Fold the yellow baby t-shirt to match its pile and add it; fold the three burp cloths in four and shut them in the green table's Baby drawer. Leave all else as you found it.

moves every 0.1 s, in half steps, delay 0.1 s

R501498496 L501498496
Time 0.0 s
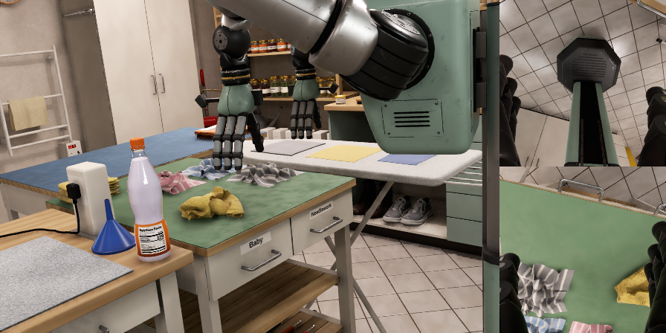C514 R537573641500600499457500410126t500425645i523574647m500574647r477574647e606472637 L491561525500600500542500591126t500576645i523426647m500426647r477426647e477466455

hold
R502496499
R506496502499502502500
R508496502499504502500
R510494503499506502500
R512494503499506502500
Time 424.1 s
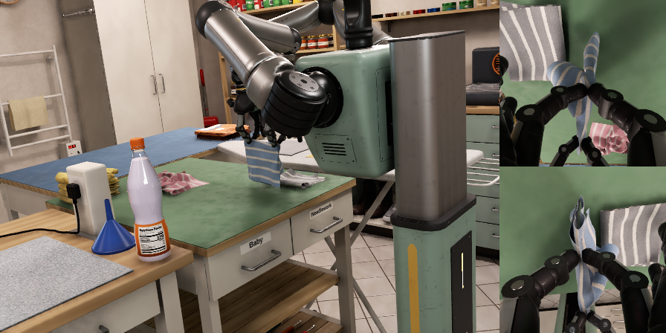C514 R492583673504600497571499571000t500488644i523578645m500505647r477577645e562488673 L512582653487598514429500429000t500514644i523423645m500497644r477423645e481490585

R480522455505492497500 L486522463504492495500
R471516456506496495500 L474518461506496495500
R466512459 L469514458
R464512458503500497500 L465510456503502497500
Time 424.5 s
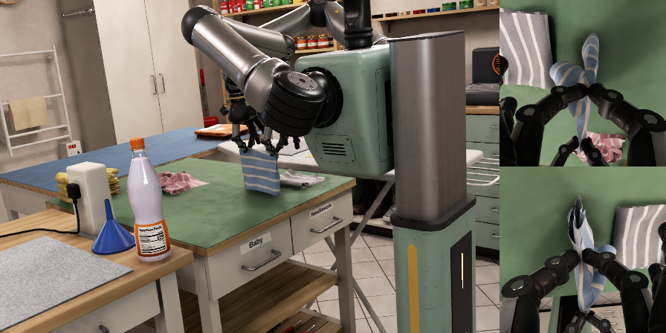C514 R487587664508600501566495575000t500488644i523578645m500505647r477577645e555489669 L508587646489598517433505426000t500514644i523423645m500497644r477423645e473493581

R464512458505500497500 L465512456503502497500
R466514459505500497500 L465514456503500497500e454508458
R467516461503500497500 L466516459503500497500e458508459
R469520462503500497500 L469520462503502497500
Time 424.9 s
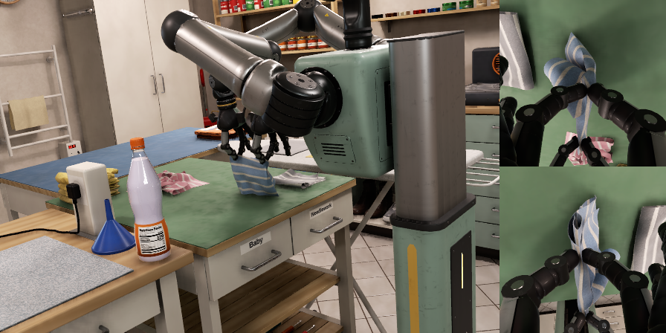C514 R478591654511599503566490575000t500488644i523578645m500505647r477577645e542492661 L499591636492598520433509427000t500514644i523423645m500497644r477423645e460495569

R469524464505500497500 L471524463503502497500
R471526464 L471526464503500497500
R471526464502500499500 L471526464503500497500
R472526467502500499500 L473528465503500497500
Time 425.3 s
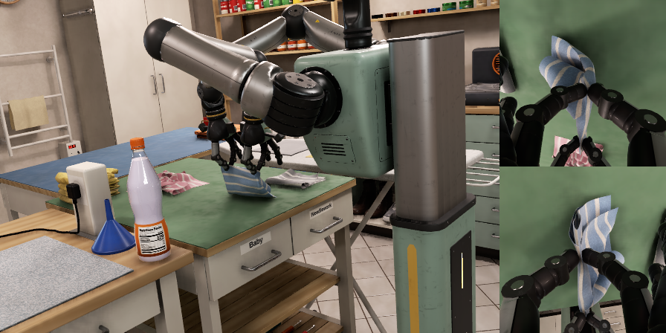C514 R472596647512599506566488574000t500488644i523578645m500505647r477577645e535495655 L493596629494597522432512427000t500514644i523423645m500497644r477423645e453499563

R472530467504500499500 L475528466503500497500
R474530467504500499500 L474530467
R476530468502498499500 L474532467502502499500
R475532470502498499500 L476532468
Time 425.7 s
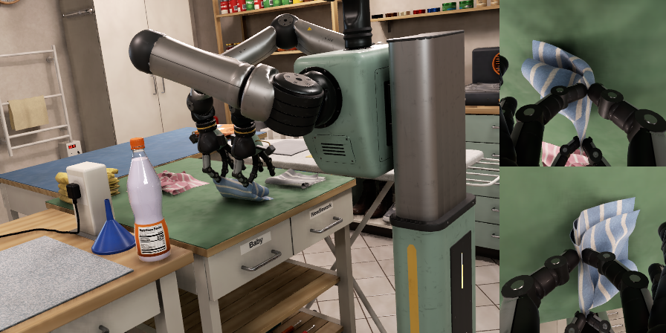C514 R465604639514599509565484574000t500488644i523578645m500505647r477577645e525503645 L486604621496597524432516428000t500514644i523423645m500497644r477423645e445506552

R475534472 L477532471502500499500
R478532475 L479530473
R481528478 L482528476
R488520484 L489522482
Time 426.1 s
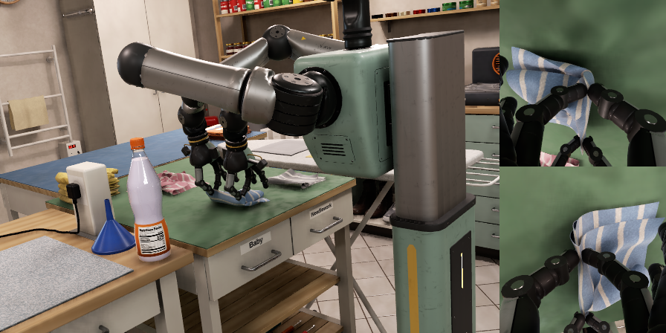C514 R460611634515598509565483574000t500488644i523578645m500505647r477577645e520508639 L481610615497597525432517429000t500514644i523423645m500497644r477423645e441510547

R493514488 L493514488
R497506495 L497506495
R501500498500500500500
hold
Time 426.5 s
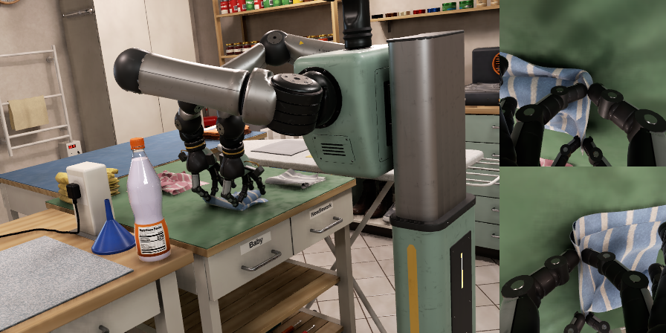C514 R458613632515598509565483574000t500488644i523578645m500505647r477577645e518512636 L479613613497597525432517429000t500514644i523423645m500497644r477423645e439513544

hold
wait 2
R506500502 L504498499
L506500502
R506498502 Lt500491497
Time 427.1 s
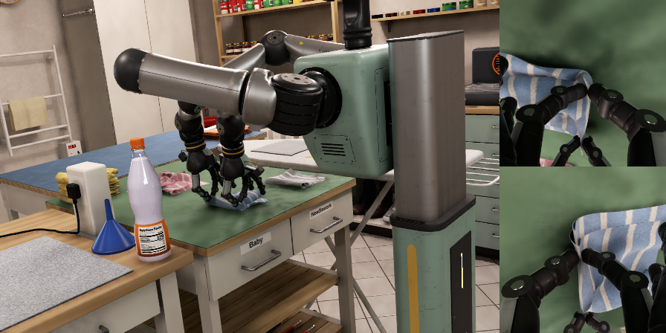C514 R459614632515598509565483574000t500488644i523578645m500505647r477577645e518512636 L479613613497597525432517429000t500514644i523423645m500497644r477423645e439513544

R504498501
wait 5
Rt500510496i500501499m500484491r500501500 Li500499500m500511495r500499500
Rt500503498i500508495m500494495r500509496 Lt500497498i500491496m500502498r500491496
Rt500493500i500517490m500509499r500517491 Lt500506500i500483491m500488501r500486492
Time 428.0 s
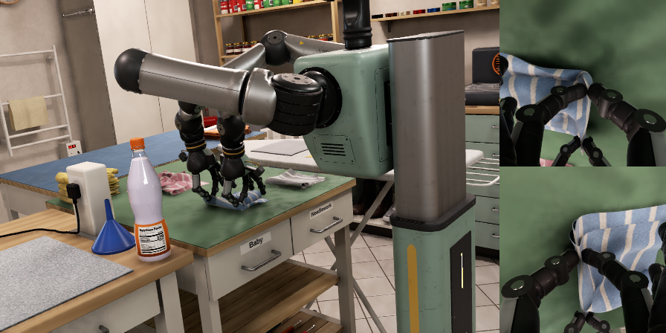C514 R459613632515598509565483574000t500488644i523579645m500505647r477578645e518512636 L480613613497597525432517429000t500514644i523422645m500497645r477422645e439513544

Rt500488501i500518489m500517500r500519488 Lt500510501i500482489m500481502r500479487
Rt500487501i500513491m500518501r500516488 Lt500512501i500486490m500480502r500482487
Rt500491501i500510492m500512501r500509493 Lt500508501i500490492m500488502
Rt500496500r500506495 Li500493494
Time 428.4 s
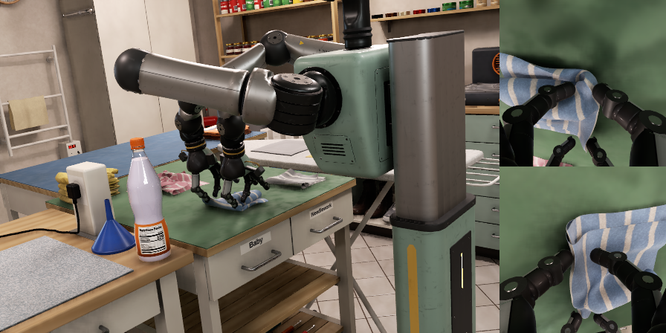C514 R459613632515598509565483574025t500478645i523597634m500521647r477598633e518512636 L480613613497597525432517429025t500522645i523403634m500480646r477401632e439513544

Ri500505496m500501500 Lm500499500r500496496
Lr500496496
Rr500501499
hold
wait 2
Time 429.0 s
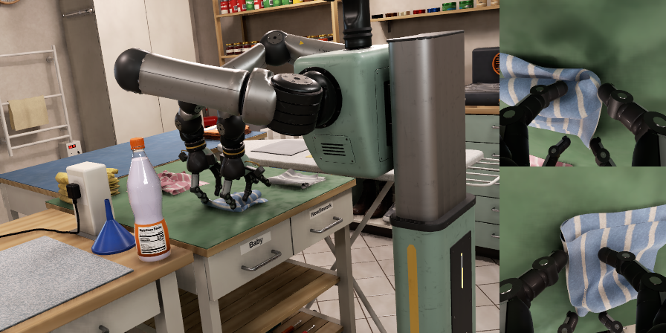C514 R459613632515598509565483574030t500476645i523603629m500523647r477602629e518512636 L480613613497597525432517429030t500525645i523398629m500477646r477401633e439513544

R502502499 L502500499r500496496
R501504498 L503502497498500501500
R500504500498500501500e496518505
Re499516510 L502498499498500501500
R501494502498502501500 L502494499r500496496
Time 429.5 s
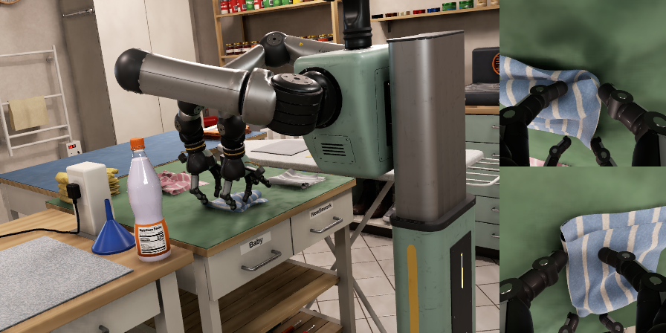C514 R458615632515599508565484574030t500476645i523603629m500523647r477602629e518514637 L480614613497597524432516428030t500525645i523398629m500477646r477402633e439513545

R502490501 L504490499499498502500
R502486501499500502500 L505486497
R502484501 L505484497498500501500
R501486502 L504486499r500496496
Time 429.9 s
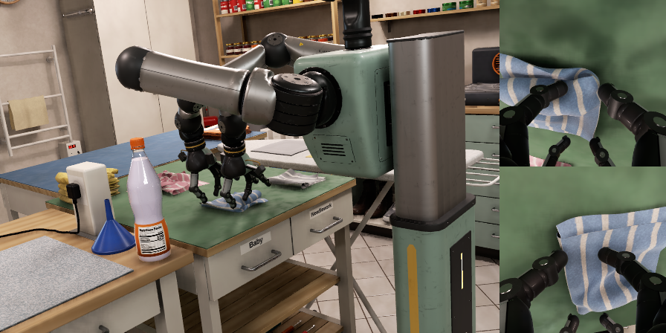C514 R458613632514599507565485574030t500476645i523603629m500523647r477602629e518513638 L480612612496597524433515428030t500525645i523398629m500477646r477402633e440512545

R503488503 L504490501
hold
hold
Lr500496496
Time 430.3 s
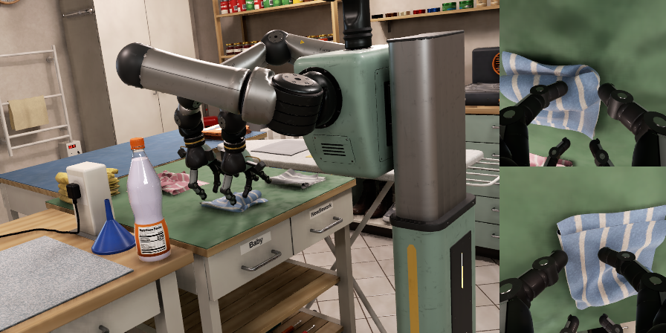C514 R458611632514599507565485574030t500476645i523603629m500523647r477602629e519512638 L480610612496597523432514428030t500525645i523398629m500477646r477402633e440510545

hold
R504494501
R505478510498502501500 L504494501499500502500
R510460522 L505490504497500503500r500496496
R515444534496502501500 L508488507495498503500
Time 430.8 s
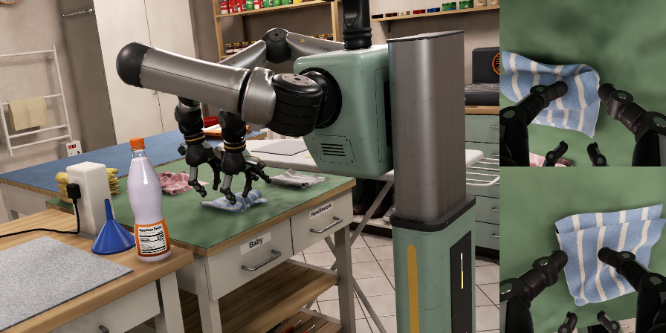C514 R458608634513599506566486574030t500476645i523603629m500523647r477602629e519510639 L480609612495597522432513428030t500525645i523398629m500477646r477403634e441510545

R520438539495504503500 L510488509495498503500
R526440541495506503500 L509490511495500503500
R532448541496510501500 L507492512495500503500r500496497
R538454542496520501500 L506496516495500503500
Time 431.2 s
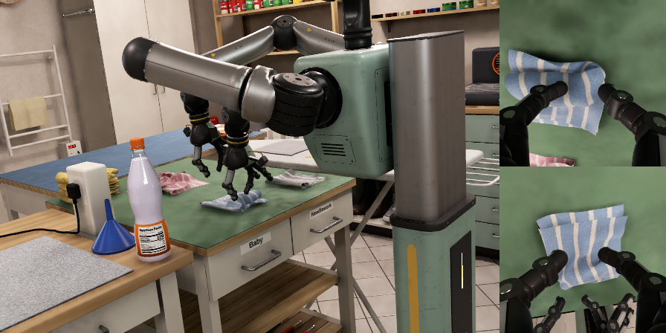C514 R463594644512599502570490571030t500476645i523603629m500523647r477602629e528500648 L481607615493598518433508427030t500525645i523398629m500477646r477403634e444507551

R543458546495530503500e547468547 L505498524496498501500
R550462552495532503500 L503498532496498501500r500496496
R553464555497532503500 L500498537496500501500
R555468555498532501500 L499500539496500501500r500496497
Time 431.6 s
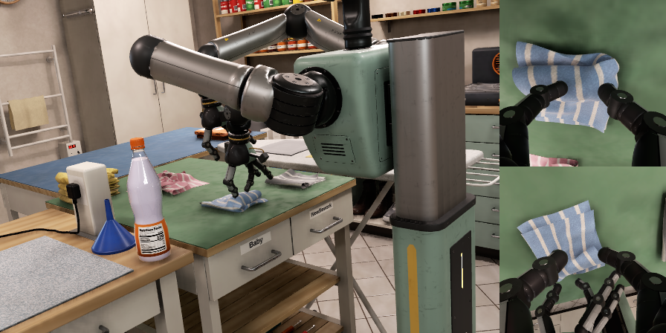C514 R471587653510599497583493556030t500476645i523603629m500523647r477602629e537495657 L482607620492599515433506426030t500525645i523398629m500477646r477400632e446507556

R553470555496532501500 L497500541496500501500
R551474552495532503500e556482537 L493498538496500501500
R548478549495532503500e554482530 L492498533496500501500r500499499
R544484542498532501500 L494498527
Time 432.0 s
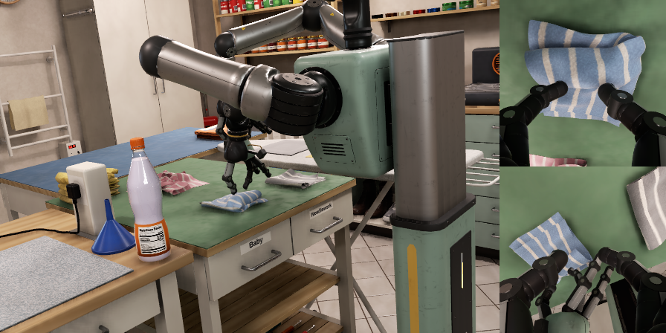C514 R482581665507599492594496533030t500476645i523603629m500523647r477602629e550491668 L480607629492599511433503426030t500525645i523398629m500477646r477397629e449508563

R542488535499532502500 L493500523498500499500
R544490529499534502500 L490502520
R545492524499534502500 L490502520498500501500
R546492520499532502500 L491502518
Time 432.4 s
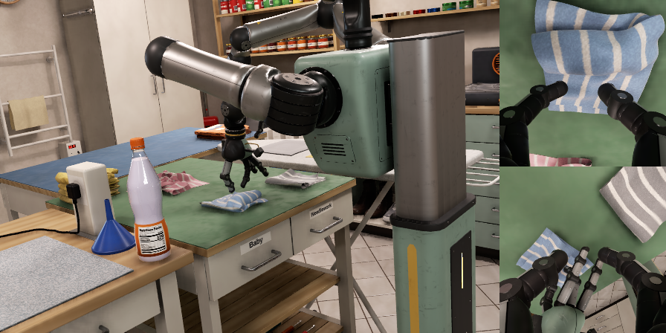C514 R492578674502599490600498505030t500476645i523603629m500523647r477602629e566491678 L478608635492599508433501426030t500525645i523398629m500477646r477398629e452509569

R550492514500532500500 L491504516
R552494509500532500500 L490506514
R548494506501532502500e554496514 L490508512500500500500
R546496505501532502500e554488507 L493508510e509504513
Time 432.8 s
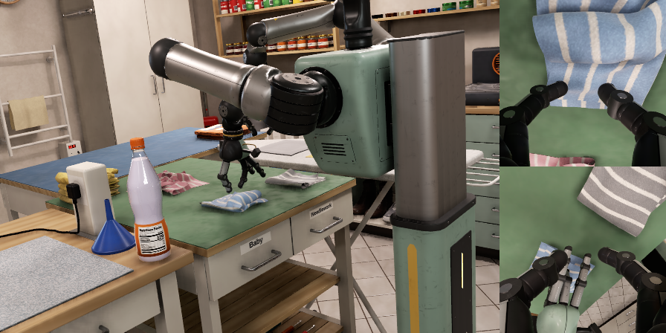C514 R503577677498599490598500481030t500476645i523603629m500523647r477602629e579491683 L475609639492599508433500426030t500525645i523398629m500477646r477398629e453510571

R547496503499532502500e550498508 L496508507
R543498502500532500500 L497508503500500500500
R539498503500532500500 L501510498
R537498502500532500500 L501512498
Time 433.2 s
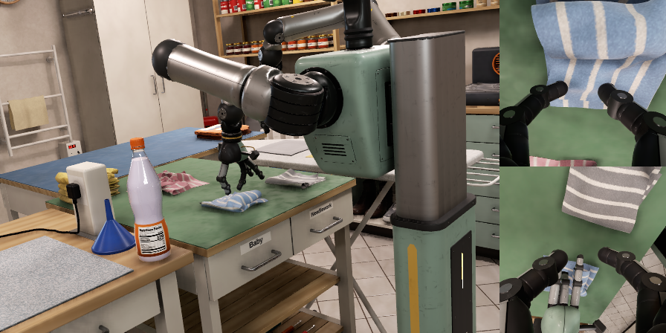C514 R512577678495599491590501457030t500476645i523603629m500523647r477602629e591492685 L475612640492599507433500426030t500525645i523398629m500477646r477398629e454511573

R535498500500532500500 L499514496
R532498497500530500500 L499512496
R526498497500526500500 L501510496
R520498495500518500500 L501510496
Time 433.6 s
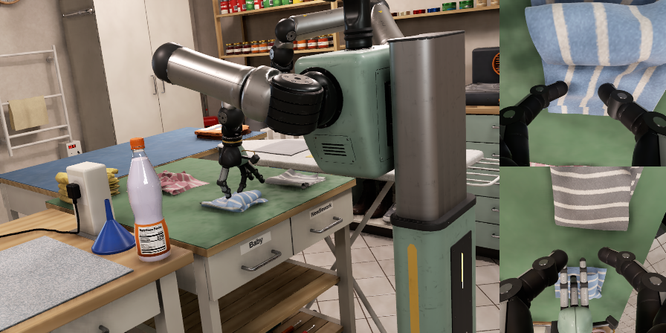C514 R519577679493599492578501438030t500476645i523603629m500523647r477602629e599495687 L475615640492599507433500426030t500525645i523398629m500477646r477398629e454513573

R514498496500512500500 L501506496
R505498497501506498500 L501502498
hold
hold
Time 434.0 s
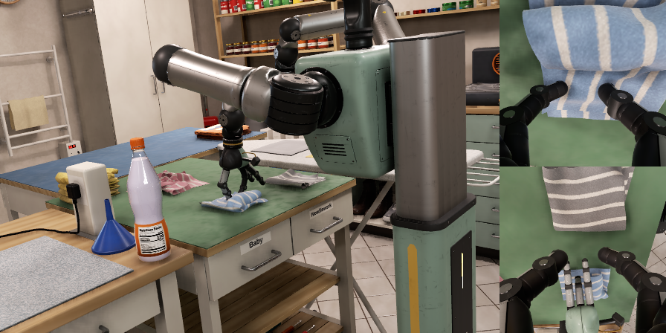C514 R521577679493599493575501433030t500476645i523603629m500523647r477602629e601495687 L475616640492599507433500426030t500525645i523398629m500477646r477398629e454514573

R501498496
hold
hold
R500498494 L499498496
R498498493 L498498493
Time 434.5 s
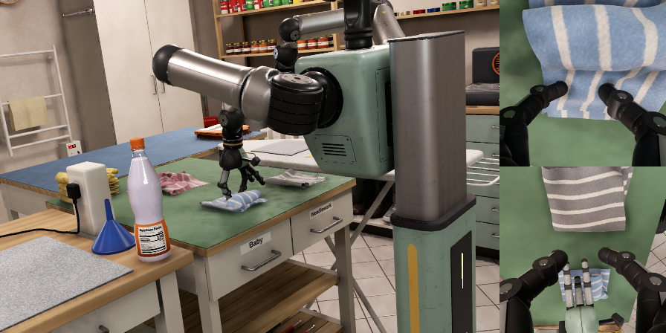C514 R521577679493599493575500434030t500476645i523603629m500523647r477602629e600495687 L475616640492599507433500426030t500525645i523398629m500477646r477398629e454514573

hold
hold
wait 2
L504498495
L507500492
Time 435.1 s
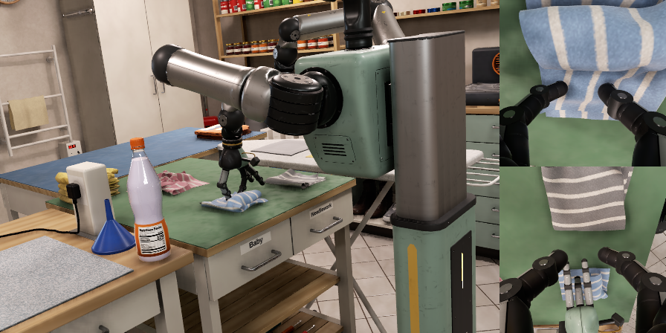C514 R521577678493599493575500434030t500476645i523603629m500523647r477602629e600495687 L475616640492599507433500426030t500525645i523398629m500477646r477398629e453513573

L512500489
L515500485
L515498485498498499500
L515498485
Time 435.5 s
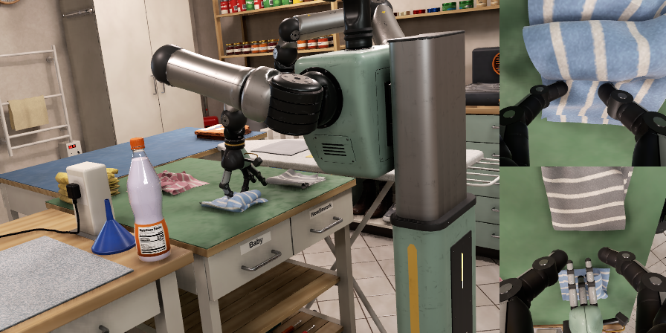C514 R521577678493599493575500434030t500476645i523603629m500523647r477602629e600495687 L477616637492599507433500425030t500525645i523398629m500477646r477398629e453514573

L515500485
L513500485
L515498484
L515498484
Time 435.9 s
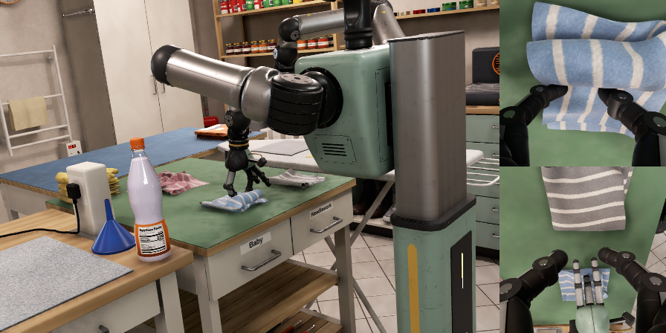C514 R521577678493599493575500434030t500476645i523603629m500523647r477602629e600495687 L480616635492599506434500425030t500525645i523398629m500477646r477398629e453514572

L515498485e502494501
L515498485
L515498484
L515498484
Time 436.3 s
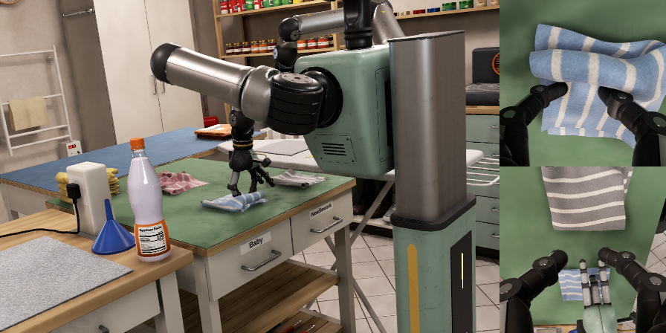C514 R521577678493599493575500434030t500476645i523603629m500523647r477602629e600495687 L484616632492599507434500425030t500525645i523398629m500477646r477398629e453513572

L513498483
L513498483
L515498485
L515496485
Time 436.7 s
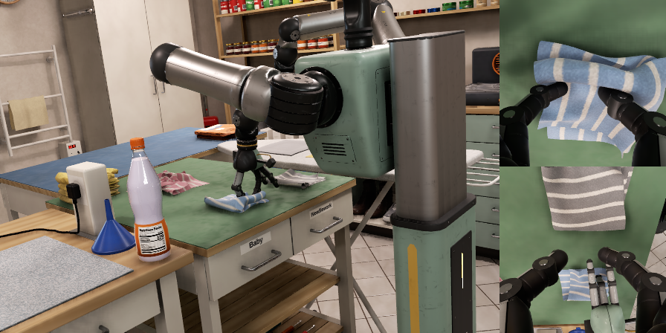C514 R521577678493599493575500434030t500476645i523603629m500523647r477602629e600495687 L487616629492599507434500425030t500525645i523398629m500477646r477398629e453512572

L512494487
L510492488
L507488490
L507486490
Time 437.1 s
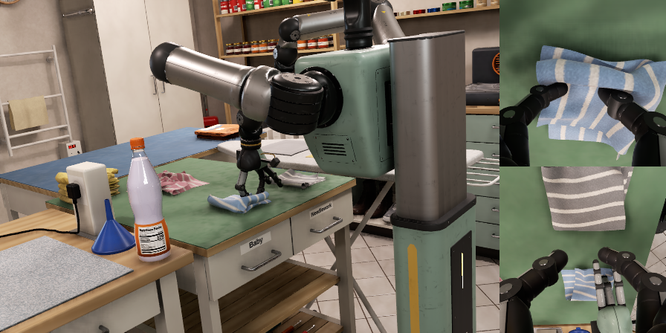C514 R521577678493599493575500434030t500476645i523603629m500523647r477602629e600495687 L489615627492599507434500425030t500525645i523398629m500477646r477398629e453512571

L507484490
L505484491
L502486492
L502488492
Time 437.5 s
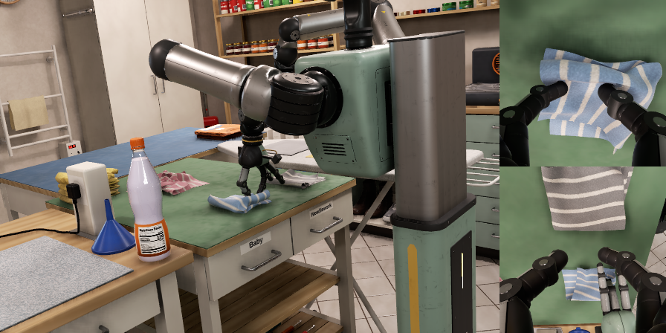C514 R521577678493599493575500434030t500476645i523603629m500523647r477602629e600495687 L490612626492599507434500425030t500525645i523398629m500477646r477398629e453510570

hold
hold
hold
hold
L505502497
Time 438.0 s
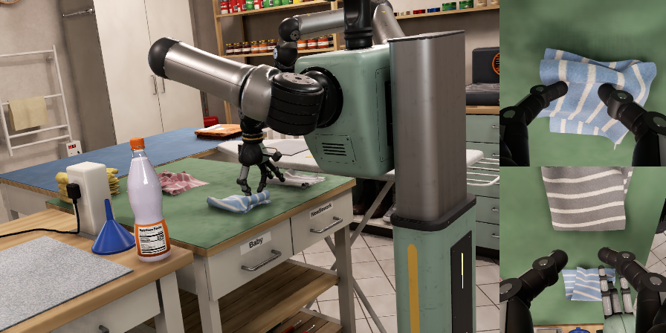C514 R521577678493599493575500434030t500476645i523603629m500523647r477602629e600495687 L491610625492599506434500425030t500525645i523398629m500477646r477398629e453509570

L510504495
L510506493
L510510495
L502512499
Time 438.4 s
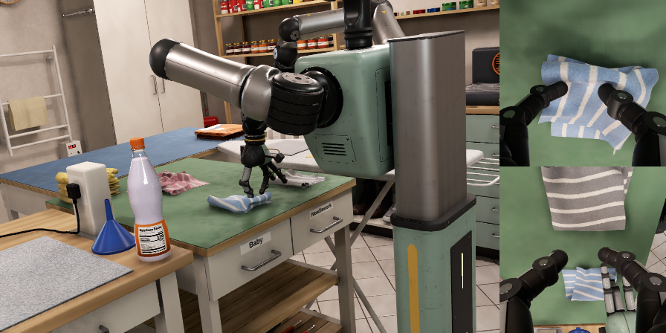C514 R521577678493599493575500434030t500476645i523603629m500523647r477602629e600495687 L493612624492599506434500425030t500525645i523398629m500477646r477398629e453510571

L498514501
L493512504
L490508505e498500499
L490504507
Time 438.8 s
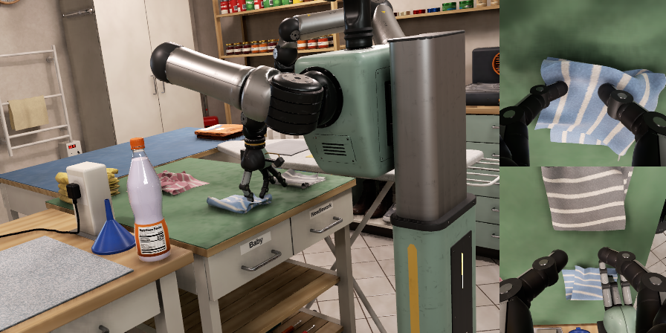C514 R521577678493599493575500434030t500476645i523603629m500523647r477602629e600495687 L491615626492599506434500425030t500525645i523398629m500477646r477398629e453512572

L490502507
L489502509
L487500509
L487500509
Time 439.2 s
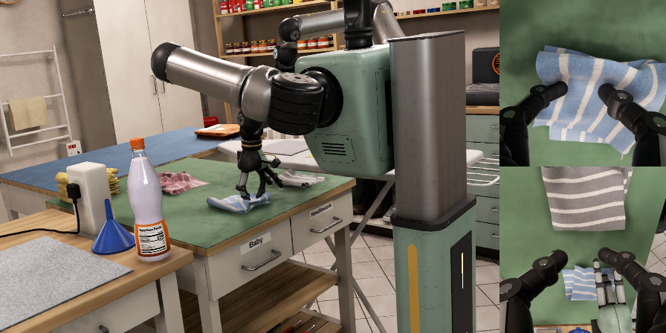C514 R521577678493599493575500434030t500476645i523603629m500523647r477602629e600495687 L488616628492599506434500425030t500525645i523398629m500477646r477398629e453512572

L487500509
L486500511
L486500511
L487498509
